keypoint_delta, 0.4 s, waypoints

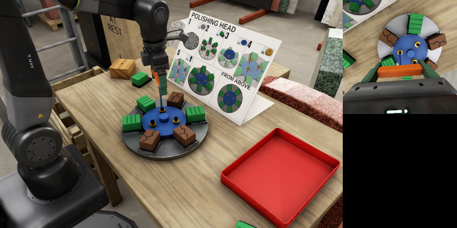R -68 470 732, 0 100 0, 30 0 -95, 95. Base. Camera 631, -4 64 77, 100 6 0

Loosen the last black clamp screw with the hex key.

R501498500595499476404499525 B500500500
